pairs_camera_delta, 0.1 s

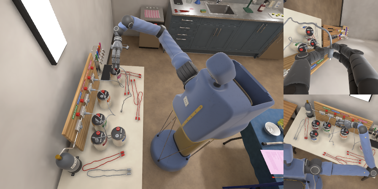R -185 -213 1062, -4 100 -8, 4 -8 -100, 9, tips 0 -17 175, 15 12 178, -15 17 177. Base. Camera 1460, 6 -57 -82

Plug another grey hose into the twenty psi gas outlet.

position x=+0 y=+0 z=+0 rotation rx=+0.0 ry=+0.0 rz=+0.0 grip=-9 thumb thumb_x=+0 thumb_y=+24 thumb_z=-11 index index_x=+0 index_y=-18 index_z=-9 middle middle_x=+0 middle_y=-19 middle_z=-8 | base forward=+0 left=+0 turn_left=+0.0
